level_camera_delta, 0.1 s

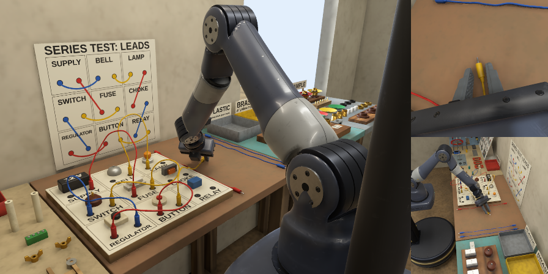R -10 450 1017, 18 70 69, 97 0 -25, 24. Base. Camera 467, 0 34 94, 100 0 0

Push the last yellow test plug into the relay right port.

R500500500500500500476
